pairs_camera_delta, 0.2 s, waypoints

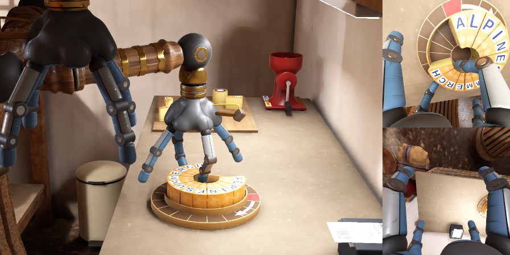R -169 10 804, -1 95 32, 64 -23 73, 195, tips 0 -110 179, 109 0 179, 0 109 179, -109 0 179. L 4 99 1322, 0 95 31, 50 27 -82, 68, tips 0 43 179, 129 0 170, 0 -44 179, -130 0 170. Base. Camera 573, 1 -95 -31

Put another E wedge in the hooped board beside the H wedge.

R: position x=+0 y=+0 z=+0 rotation rx=-0.1 ry=+0.0 rz=+0.0 ring ring_x=+0 ring_y=+0 ring_z=+0 | L: position x=+0 y=-4 z=-1 rotation rx=+0.1 ry=-0.6 rz=+0.3 grip=+1 thumb thumb_x=+0 thumb_y=+0 thumb_z=+0 index index_x=+14 index_y=+0 index_z=-10 middle middle_x=+0 middle_y=+0 middle_z=+0 ring ring_x=-14 ring_y=+0 ring_z=-10 | base forward=+0 left=+0 turn_left=+0.0
